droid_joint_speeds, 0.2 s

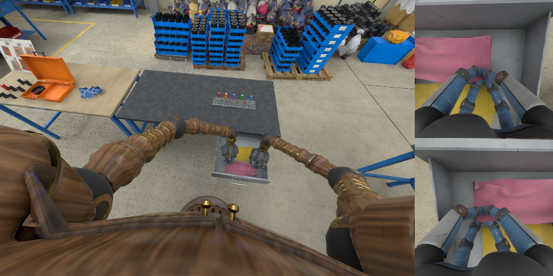R joints 56 52 -116 75 69 -75 -12, 506 -298 709, -34 6 -94, 68 71 -20, 5, tips 0 -11 178, 11 -1 181, -1 14 178, -13 3 180. L joints 2 54 -109 54 89 -63 10, 515 -94 709, -34 -5 -94, -67 71 21, 1, tips 0 8 181, 15 0 182, 0 -13 183, -13 -4 179. Torso joints 514. Base. Camera 104 7 1742, 50 8 -86, 15 -99 0

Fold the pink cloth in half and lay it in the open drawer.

[0.01, 0.01, 0.00, 0.02, 0.00, -0.01, 0.01, 0.81, 0.000, -0.040, 0.004, 0.068, -0.001, 0.005, 0.003, 0.046, 0.003, -0.047, -0.002, -0.003, 0.01, 0.01, 0.00, 0.03, -0.01, 0.00, 0.02, 0.80, 0.000, 0.049, -0.004, 0.068, 0.002, 0.003, 0.000, -0.066, 0.002, -0.048, 0.004, 0.003, 0.001, 0.000, 0.000, 0.00]
